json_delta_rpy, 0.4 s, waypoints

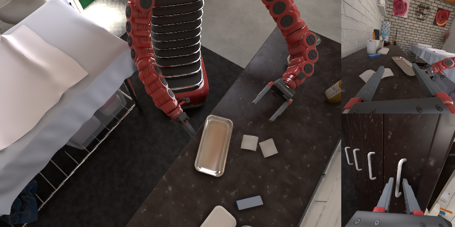R 677 -11 69, 64 49 -59, 41 42 81, 26. L 657 250 242, 61 -79 -7, -75 -61 25, 80. Camera 918 -109 941, -39 0 -92, 12 99 -5

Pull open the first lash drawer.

{"right": {"position": {"x": 5.8, "y": 4.6, "z": -6.4}, "rotation": {"roll": -0.4, "pitch": 0.1, "yaw": -0.3}}, "left": {"position": {"x": -0.4, "y": -0.1, "z": 0.1}, "rotation": {"roll": 0.0, "pitch": -0.1, "yaw": 0.0}}}
